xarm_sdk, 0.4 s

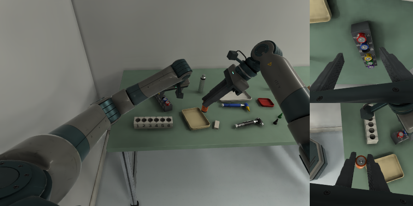R 690 162 218, -23 53 -82, 93 37 -2, 25. L 775 381 115, 38 38 -84, -75 67 -4, 82. Camera 130 49 635, 65 43 -63, 55 -84 0
right.set_servo_cartesian([690.0, 161.7, 218.1, -178.5, -35.0, 111.1])
right.set_gripper_position(165)
left.set_servo_cartesian([775.3, 380.8, 115.2, -177.2, 32.4, -130.3])
left.set_gripper_position(543)

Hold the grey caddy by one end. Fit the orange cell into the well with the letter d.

right.set_servo_cartesian([689.6, 162.0, 217.3, -179.7, -34.3, 112.9])
right.set_gripper_position(3)
left.set_servo_cartesian([783.6, 393.4, 107.1, -179.8, 30.0, -124.6])
